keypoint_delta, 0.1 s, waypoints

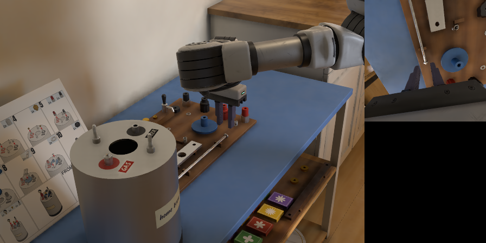R 92 703 1184, 1 100 -2, -81 1 59, 27. Base. Camera 776, -2 51 86, 100 5 0

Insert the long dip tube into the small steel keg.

R501506500499500501499500501 B500500500
